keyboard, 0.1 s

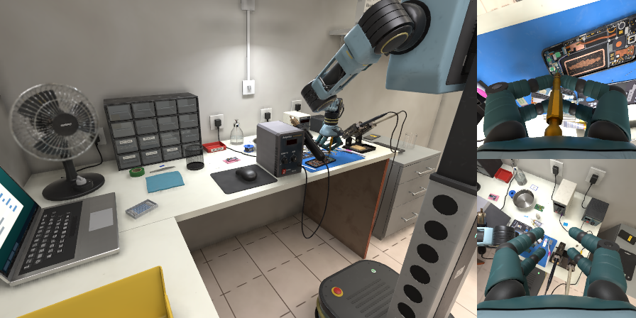R 574 46 1217, -51 77 39, 62 0 79, 35, tips 19 -26 131, 19 26 131, -19 26 131, -19 -26 131. L 422 426 1098, 0 100 0, -97 0 -23, 4, tips 19 11 109, 19 -10 109, -19 -6 107, -19 5 107. Base. Camera 1214, -1 39 92, 100 2 0

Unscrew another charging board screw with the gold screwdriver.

R> x1 L> x4
